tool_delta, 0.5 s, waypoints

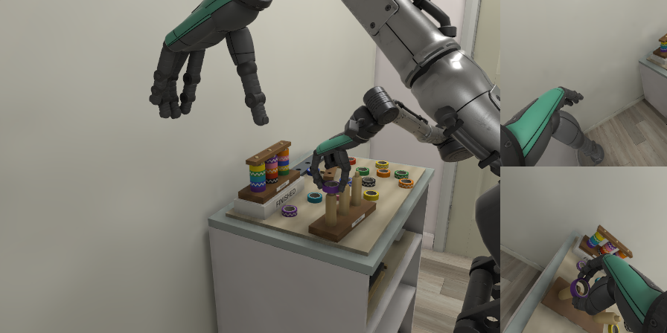R 169 393 887, 0 100 0, -80 0 60, 34, tips 15 18 125, 24 66 125, 6 67 126, -11 43 56, -22 42 51. L -43 110 478, 0 100 0, 83 0 -55, 96, tips 15 12 123, 21 -106 124, 4 -106 125, -13 -107 122, -28 -104 102. Base. Camera 532, -2 36 93, 100 5 0

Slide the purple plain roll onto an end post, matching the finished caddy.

R500500583500500500485t502523495i499491497m500488495r500500500l500500500 L500500500
